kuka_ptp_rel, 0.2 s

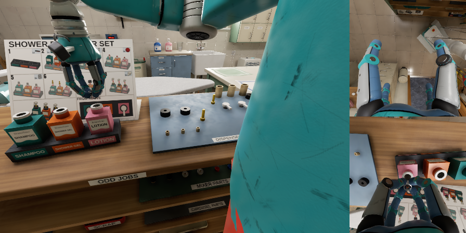R joints 60 49 -49 94 76 -100 50, 491 -254 152, 0 0 -100, 100 1 0, 12, tips 0 -13 123, 13 0 123, 0 12 123, -12 0 123. L joints 80 67 -51 104 -79 107 -34, 436 285 323, 0 0 -100, 0 -100 0, 126, tips 0 73 123, 73 0 123, 0 -73 123, -73 0 123. Torso joints 547. Base. Head -58 31. Camera 124 -76 284, 45 -73 -52, -85 -53 0

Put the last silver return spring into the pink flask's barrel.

R: PTP_REL {A1 -0.45, A2 -0.10, A3 -0.22, A4 -0.21, A5 -0.43, A6 0.51, A7 -0.26}
R: GRIP(0.0)
